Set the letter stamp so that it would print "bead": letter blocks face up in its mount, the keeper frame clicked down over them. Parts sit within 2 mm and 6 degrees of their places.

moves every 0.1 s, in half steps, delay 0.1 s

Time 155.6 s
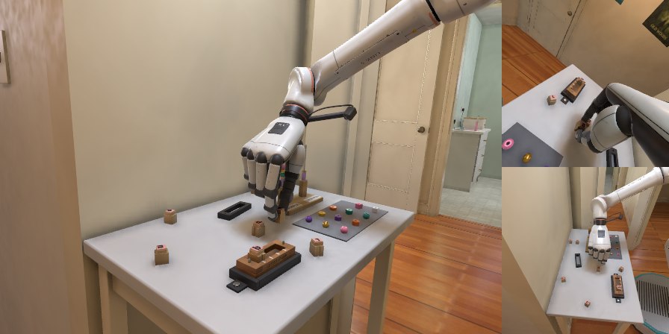C511 R514554411498600498438498421006t521548677i522587678m510563592r486558582l469559574e604446384

R492486454505556499500
R494486455505556499500
R492486454504556498500
R493486457503552499500
R494488459503548499500
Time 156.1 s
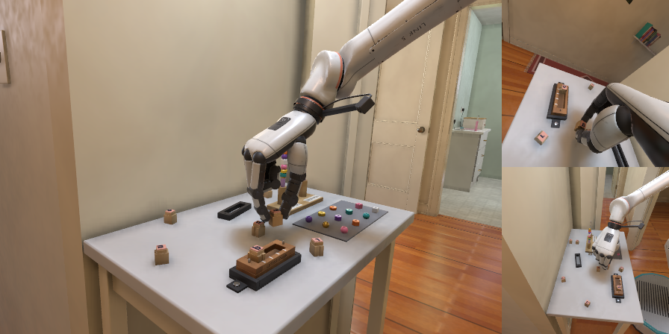C511 R512550399503600501407503464006t521548677i522587678m510563592r486560582l469559574e616435368

R496488463502544497500
R496490467502538497500
R495490472501534498500
R495490472501534498500
R494492474502532497500
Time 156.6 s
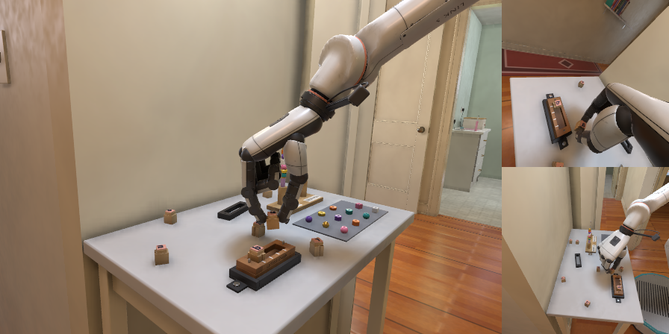C511 R510548390506600500400506504006t521548677i522587678m510563592r486560582l469559574e623431359

R496492475502530497500
R496492475501530498500
R496492475499532497500
R495494472500534496500
R495494472500536496500
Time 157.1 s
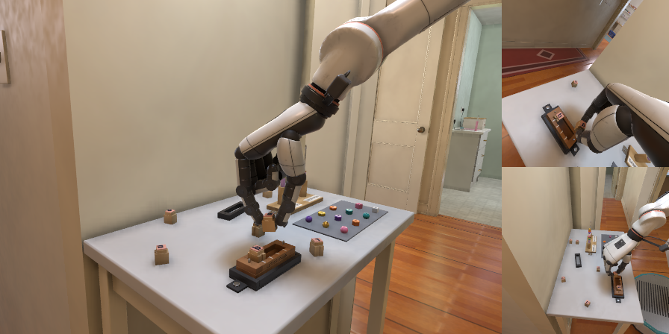C511 R509546382507600497406508534006t521548677i522587678m510563592r486560582l469559574e624430355

R495494472499536497500
R494496474499536497500
R495502476499530497500
R498508483501520498500
R501506491501510498500
